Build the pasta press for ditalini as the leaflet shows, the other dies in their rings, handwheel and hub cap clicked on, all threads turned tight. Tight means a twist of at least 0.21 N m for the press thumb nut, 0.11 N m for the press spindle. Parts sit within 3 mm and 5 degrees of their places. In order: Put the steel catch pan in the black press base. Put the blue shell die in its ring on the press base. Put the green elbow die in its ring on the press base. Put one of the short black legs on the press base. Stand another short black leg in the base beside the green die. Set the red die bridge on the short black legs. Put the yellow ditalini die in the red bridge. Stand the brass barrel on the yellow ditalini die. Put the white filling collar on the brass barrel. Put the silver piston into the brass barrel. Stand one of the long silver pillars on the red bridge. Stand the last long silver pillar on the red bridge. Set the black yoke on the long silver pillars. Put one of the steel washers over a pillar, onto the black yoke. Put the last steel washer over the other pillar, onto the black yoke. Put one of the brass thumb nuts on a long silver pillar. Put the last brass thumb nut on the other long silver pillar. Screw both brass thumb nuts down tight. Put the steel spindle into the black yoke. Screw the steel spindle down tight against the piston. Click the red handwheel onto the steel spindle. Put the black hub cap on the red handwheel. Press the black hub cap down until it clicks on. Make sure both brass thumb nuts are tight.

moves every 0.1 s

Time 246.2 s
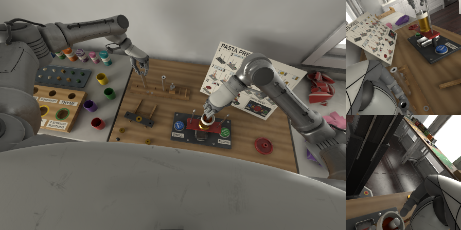C566 R544638314496600500414496449014t515530634i517572636m507547580r489544572e622609268 L458655384497598480401500516005t516465634i517434635m507453574r489456565e397569333 E509566

R525487507500518500500 L505462494t503473489m500500497r500499497e491478501
R526487507500519499500 L511461488500501500500t503473489m500500497r500499497e491479500
R526487508500519499500 L521464478500502500500t503473489m500500497e492479500
R526488508500518500500 L529470469499502500500t503473489m500500497r500499498
R526487508500518500500 L534473465499502500500t503473489m500499498
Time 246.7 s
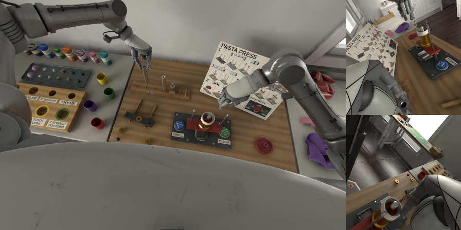C566 R557631319496600501402497481014t515530634i517572636m507547580r489544572e631604258 L466637376496598480402500518005t516464634i517433635m507453569r489455561e390556332 E509566

R526487508500519499500 L535473463499503499500t503473489m500499498r500499499
R526487508500519499500 L535473464500503499500t503473489r500499499
R525487508500518499500e508495485 L535473464500503500500t503473489e507486506
R525487508500518500500e506496486 L535472464499504500500t503473489e510485508
R525487509500519500500 L534472464499504499500t503473489e513486509
